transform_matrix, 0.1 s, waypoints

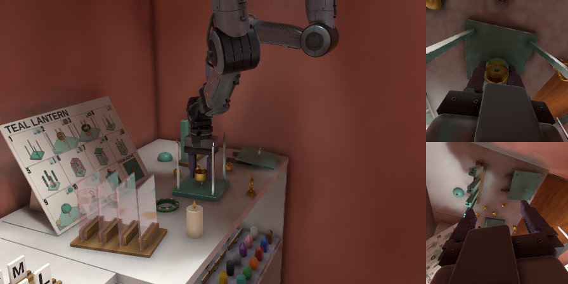R 360 -289 291, 0 0 -100, -80 -60 0, 94. L 239 5 52, 0 0 -100, -96 -28 0, 46. Base. Camera -463 950 522, 55 -78 -30, -82 -57 0
right matrix: 0.602 -0.799 0.002 0.360 -0.799 -0.602 0.001 -0.289 0.001 -0.002 -1.000 0.291; gripper: 0.094
left matrix: 0.281 -0.960 -0.001 0.239 -0.960 -0.281 -0.001 0.005 0.001 0.002 -1.000 0.052; gripper: 0.046
base: 0.000 0.000 0.000

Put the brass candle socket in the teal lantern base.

right matrix: 0.607 -0.795 -0.006 0.360 -0.795 -0.607 0.006 -0.289 -0.008 0.002 -1.000 0.290
left matrix: 0.281 -0.960 0.001 0.240 -0.960 -0.281 -0.002 0.005 0.002 0.000 -1.000 0.035; gripper: 0.036
